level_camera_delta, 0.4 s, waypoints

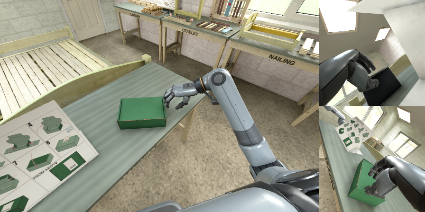R 63 446 402, -31 95 3, -95 -31 8, 30, tips 17 24 124, 26 70 125, 6 70 124, -15 71 121. L -742 539 99, -5 45 89, 3 89 -45, 26, tips 17 -26 123, 25 -68 125, 6 -68 124, -15 -68 121. Base. Head -15 48. Camera 1396, 0 74 67, 100 0 0

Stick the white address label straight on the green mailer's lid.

R500500500500500500499t500500500i500500499m500500500r500500500 L500500502500500500493t500495500i500505500m500505500r500505500 B500500500
